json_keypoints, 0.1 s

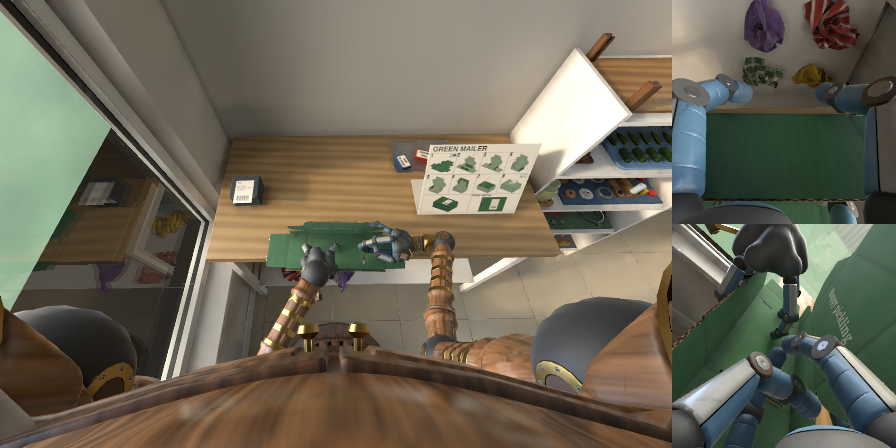R 475 -109 935, 4 98 -20, 100 -4 -1, 24, tips 0 35 122, 10 0 179, 1 79 179, -9 0 179. L 456 50 851, 47 -1 -88, -61 72 -34, 99, tips 0 59 178, 60 0 179, 0 -59 179, -60 0 179. Base. Head -1 62. Camera 95 -2 1835, 47 -1 -88, -2 -100 0
{"right": {"points": [470.1, -226.8, 958.4, 452.5, -108.4, 934.9, 496.8, -110.2, 934.3], "thumb": [0.0, 34.5, 121.9], "index": [9.8, 0.3, 178.7], "middle": [1.1, 78.5, 178.9], "ring": [-9.5, 0.3, 178.5]}, "left": {"points": [399.5, 51.8, 956.7, 420.2, 93.2, 830.9, 492.5, 7.3, 871.1], "thumb": [0.0, 59.5, 178.4], "index": [60.0, -0.4, 178.6], "middle": [0.2, -59.4, 179.0], "ring": [-60.2, -0.1, 179.1]}, "base": [0.0, 0.0, 0.000], "head": [-0.016, 1.081]}

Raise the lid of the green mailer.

{"right": {"points": [456.1, -230.7, 944.7, 440.9, -113.9, 918.6, 465.6, -113.2, 919.1], "thumb": [0.0, 34.5, 122.5], "index": [10.4, 0.3, 178.8], "middle": [3.4, 64.9, 178.9], "ring": [-8.6, 0.3, 178.0]}, "left": {"points": [402.5, 51.8, 948.5, 417.8, 93.7, 822.0, 492.2, 7.2, 859.3], "thumb": [0.0, 59.5, 178.3], "index": [59.7, -0.5, 178.6], "middle": [1.6, -59.6, 180.0], "ring": [-54.4, 1.9, 179.2]}, "base": [-0.1, 0.0, 0.000], "head": [-0.014, 1.081]}
